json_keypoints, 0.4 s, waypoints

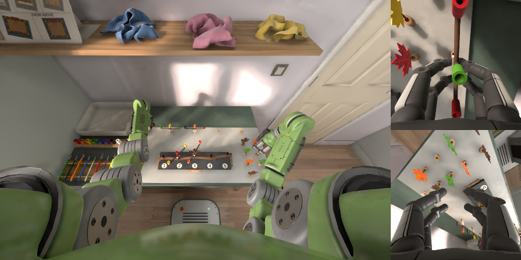R 429 -355 1024, 13 17 -98, -81 59 0, 34, tips 19 -25 146, 18 25 147, -18 25 146, -18 -25 146. L 639 343 893, 12 17 -98, 99 -1 12, 6, tips 18 10 145, 18 -12 146, -18 -5 145, -18 5 145. Base. Head 0 57. Camera 104 0 1681, 54 0 -84, 0 -100 0
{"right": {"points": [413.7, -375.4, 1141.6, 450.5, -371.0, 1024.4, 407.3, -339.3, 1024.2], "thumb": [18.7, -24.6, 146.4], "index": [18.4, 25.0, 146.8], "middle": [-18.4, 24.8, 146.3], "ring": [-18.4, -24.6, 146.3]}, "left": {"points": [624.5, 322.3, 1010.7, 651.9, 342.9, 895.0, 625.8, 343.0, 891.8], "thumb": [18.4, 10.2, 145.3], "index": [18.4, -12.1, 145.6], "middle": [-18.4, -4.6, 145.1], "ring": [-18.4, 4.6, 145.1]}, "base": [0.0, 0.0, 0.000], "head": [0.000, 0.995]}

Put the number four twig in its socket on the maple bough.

{"right": {"points": [413.5, -376.0, 1141.5, 450.4, -371.6, 1024.3, 406.9, -339.8, 1024.2], "thumb": [18.7, -24.8, 146.4], "index": [18.4, 25.2, 146.6], "middle": [-18.4, 25.1, 146.3], "ring": [-18.4, -24.9, 146.4]}, "left": {"points": [570.8, 198.2, 1090.0, 586.5, 219.1, 972.5, 567.1, 214.5, 970.8], "thumb": [18.4, -15.6, 130.1], "index": [18.4, 25.5, 121.2], "middle": [-18.4, 29.8, 119.4], "ring": [-18.4, -29.8, 119.4]}, "base": [-0.1, 0.1, 0.000], "head": [-0.001, 0.996]}
